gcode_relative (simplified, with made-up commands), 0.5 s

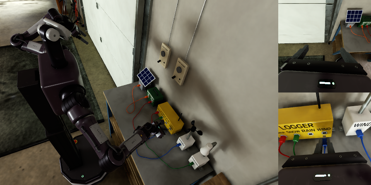R 594 -343 893, 79 1 -62, 1 -100 0, 15. L 272 503 1232, 63 -3 -77, -10 -99 -4, 110. Base. Camera 99 -764 1909, 34 60 -73, 90 -43 7

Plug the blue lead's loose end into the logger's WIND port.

T1 G91 G1 X6.5 Y-1.0 Z-0.9 A0.0 B0.0 C-0.3 S0.0
